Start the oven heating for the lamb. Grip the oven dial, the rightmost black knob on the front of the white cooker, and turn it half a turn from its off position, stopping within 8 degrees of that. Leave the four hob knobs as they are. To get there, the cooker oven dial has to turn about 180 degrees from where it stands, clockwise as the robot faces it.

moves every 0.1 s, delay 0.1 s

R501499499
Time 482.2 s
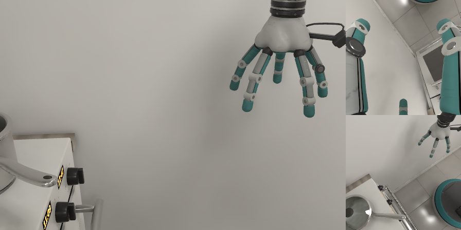C524 R551567422500600500400500493158t500410647i585472647m553573647r447573647l415472647e601445356

R498501499500500502500t500504500i496501500m498497500r502497500l504501500
R494504499500500504500t500507500i493502500m496494500r504494500l507502500
R488507499499500508500t500510500i491503500m494492500r506492500l509503500
R483510498499500511500t500510500i491503500m494492500r506492500l509503500
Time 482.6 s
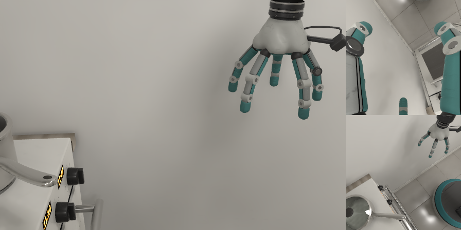C524 R548568422496600499400496493152t500416647i580474647m549568647r451568647l420474647e601445357

R478514499499500514500t500508500i490503500m494492500r506492500l510503500
R473519498499500517500t500506500i490503500m494492500r506492500l510503500
R470522499499500519500t500505500i490504500m494491500r506491500l510504500
R470522499499500520500t500506500i490504500m494491500r506491500l510504500
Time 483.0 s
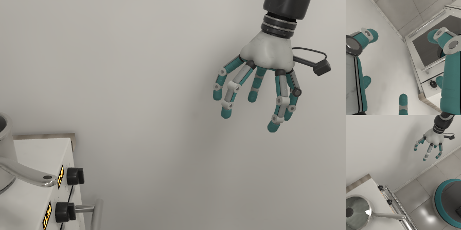C524 R536576422474597498404474494128t500426647i568478647m542558647r458558647l432478647e599448360

R470522499499500520500t500507500i490504500m494491500r506491500l510504500
R471522499499500519500t500507500i489503500m493491500r507491500l511503500
R472523499499500519500t500508500i489503500m493491500r507491500l511503500
R471523499499500519500t500508500i489503500m493491500r507491500l511503500
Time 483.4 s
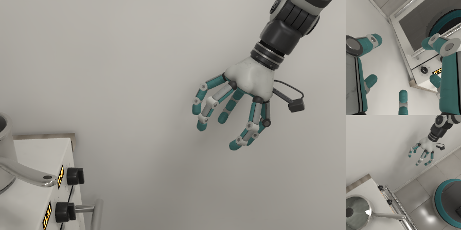C524 R522586422448585496415448494105t500435647i555482647m534547647r466547647l445482647e594454368

R470523500499500520500t500509500i489504500m493491500r507491500l511504500
R470523500499500520500t500508500i495502500m496495500r504495500l505502500
R470524499499500520500t500509500i495502500m497496500r503496500l505502500
R468523499499500520500t500510500i496501500m498496500r502496500l504501500
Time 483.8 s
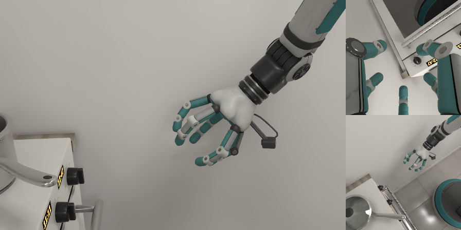C524 R508596422427568494432426496083t500446647i545486647m527538647r472538647l455486647e588467378

R468522499499500520500t500504499i499500499m499499499r501499499l501500499
R468521499499500520500t500508498i486504496m491488496r509488496l514504496
R466519498499500520500t500502500i499500500m499499500r501499500l501500500
R464517497499500521500i500500501m500500501r500500501l500500501
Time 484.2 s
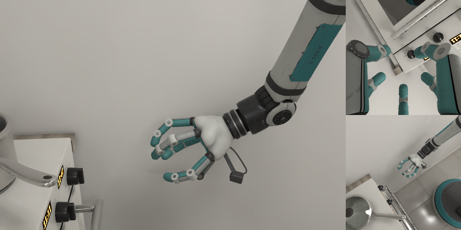C524 R493606423410544493456410497065t500455646i537488645m522531645r478531645l463488645e580485387

R464515497499500521500t500501501i505499502m503504502r497504502l495499502
R463513497499500520500t500502500m502502500r498502500
R465509496499500518500i501500500l499500500
R471505496499500515500
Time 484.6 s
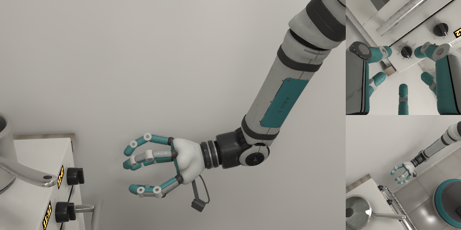C524 R477612422402517493484401499069t500456647i541487647m525534647r475534647l459487647e571509389

R478502497499500512500
R485500497499500509500
R492499498
R498498499500501502500
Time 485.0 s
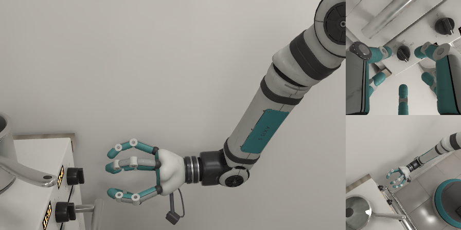C524 R468613421400501492499400500070t500456647i541487647m525535646r475535646l459487647e567524387

hold
R501499498
hold
hold
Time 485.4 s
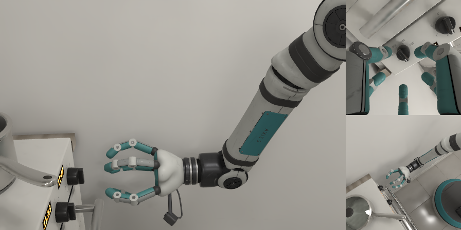C524 R467613421400500493500400500070t500456647i541487647m525535646r475535646l459487647e567525387

hold
R502497498
hold
hold
hold
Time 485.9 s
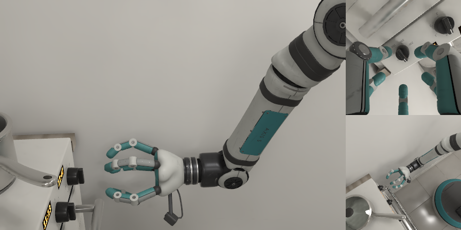C524 R468612421400500493500400500070t500456647i541487647m525535646r475535646l459487647e567525387

R493498499t500503500i496501500m498498500r502498500l504501500
R485498499t500505500i495502500m497497500r503497500l505501500
R478499498500499500500t500505500i495502500m497497500r503497500l505502500
R474499499t500505500i495501500m498496500r502496500l505501500
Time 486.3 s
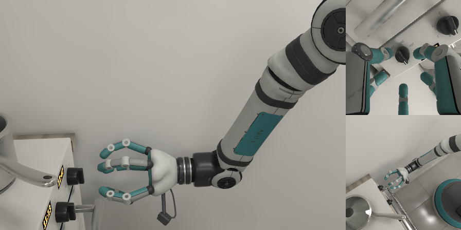C524 R463612421400500493500400500064t500460647i537488647m523533646r477533646l463488647e565526385

R474498499t500504500m498496500r502496500l503501500
R477498498t500504499i494502498m497495499r503495499l506502498
R482498498t500514495i480507492m488484493r512484493l520507492
R487498498t500502500i498501500m499499500r501499500l502501500
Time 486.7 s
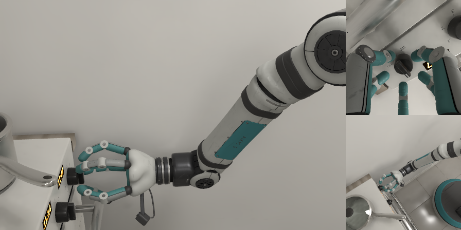C524 R452612421400500492500400500052t500466646i531490646m520527646r480527646l469490646e563532382

R493498499t500502502i500500502m500500502r500500502l500500502
R497498499t500502503i507497504m501501504r499501504l493497504
R499498499t500508501m496495502r504495502
Rt500510500i502499500m494492500r506492500
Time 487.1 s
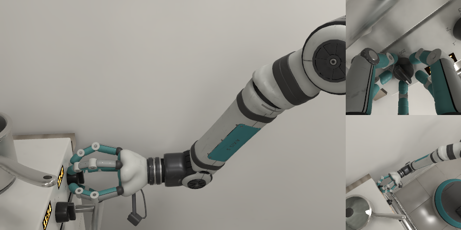C524 R448612420400500492500400500042t500472647i529491647m517524647r483524647l471491647e562535380

Rt500501500m496495500r504495500l499500500
R501498499500500501500m499499499r504495499
Rt500514493i484505493m490486491r510487491l516506493
Rt500527485i469510483m481474479r518476480l531510482
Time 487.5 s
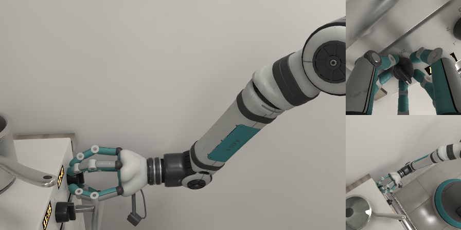C524 R448612420400500492500400500032t500474647i529490646m514519647r487518647l471490647e562535380

R501499499498500500500t500528484i470510482m480473478r519474478l531510481
R502498499490500499500t500525485i477507486m482475480r517476480l521506487
R502498499479500498500t500528484i474508484m479472477r519473477l524506485
R502498499466500497500t500530481i470510480m477470473r520470473l528507481
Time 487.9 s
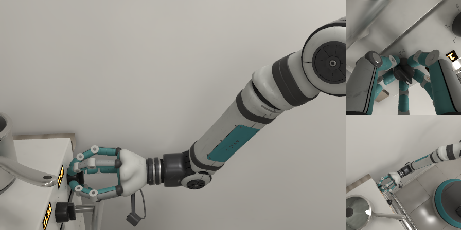C524 R448612420400500492499401510029t500476647i523492644m514518646r488518646l479495643e562535380

R502498499455500497500t500533478i468511477m475468469r521467470l531507478
R502498498451500496500
R502498498450500496500t500532479r522468470
R502497499450500496500
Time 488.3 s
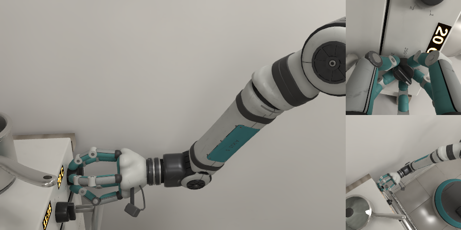C524 R448612420400500492495428569028t500476647i523493644m513518646r487517646l479494643e562535380

R502497499450500496500
R502497499450500496500
R502497499450500496500
R502497499451500496500i468508478m478467470l531509477
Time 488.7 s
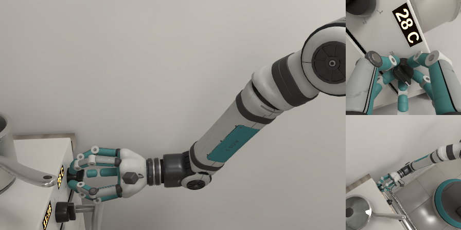C524 R448613420400500492492495600028t500476647i522493644m512518646r487517646l479493643e562535380

R502497499451500496500
R502497499450500496500
R502496499450500496500
R502496499450500496500
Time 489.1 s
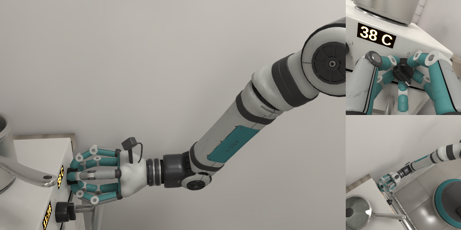C524 R448613420400500492494564577028t500476647i522493644m512518646r487517646l479493643e562536380

R502496500451500496500
R502496500458500497500
R502496500467500498500i468507478r524469469
R502496500476500498500
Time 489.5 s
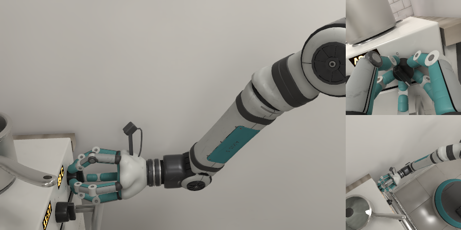C524 R448613420400500492498598521028t500476647i522493644m513518646r487517646l479494643e561536380

R502496500484500498500
R502496501491500499500
hold
hold
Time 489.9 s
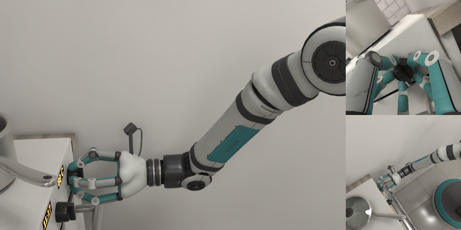C524 R448613420400500493500600500028t500476647i522493644m512518646r487517646l479494643e561535380

Rt500525485i475505485m482474479r519475479l525506484
R503496501t500509496i491502496m493490495r507491495l509502496
Rt500499500i500500501m500500501r500500501l500500501
R505496501i501500500m500500499r500500499l500500499
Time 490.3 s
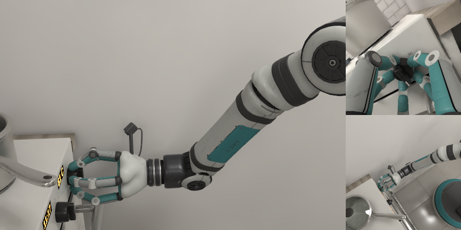C524 R448613420400500493500600500030t500476647i523493644m513519647r486518647l478494644e561535380

R509497501m500500499r500500499l500500499
R514497501t500499500i500499499m500499499l500500499
R523498502t500497500i502499500m501501500r500501499l498499500
R532498503t500493500i508497501m505506500r496506499l493497501
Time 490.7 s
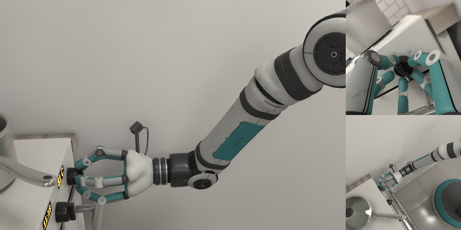C524 R453612421400500493500600500033t500474647i524493644m514520647r485519647l477493644e562533381

R541498502t500490500i512496502m507509500r493510500l488495502
R546498502t500489500i515495502m508510500r492511501l486495502
R544499502t500489500i514495502m508510500r492511501l486495502
R539499502t500490500i512496501m507509500r494509500l488496501
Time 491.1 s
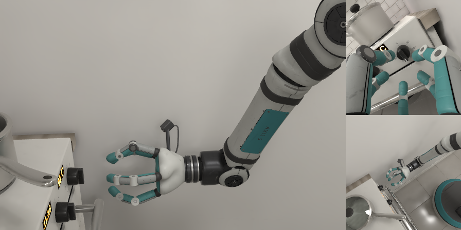C524 R471612422400500493500600500057t500463647i537488646m521529647r479529647l464489646e567524387

R529498501
R519498501i503499500l497499500
R509499500i499500500l501500500
R504499500
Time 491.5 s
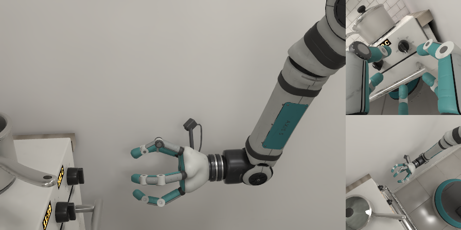C524 R482612423400500493500600500074t500455647i546485647m526537647r474536647l455486647e572520391

R501499499i498501500
hold
Ri499500500
hold
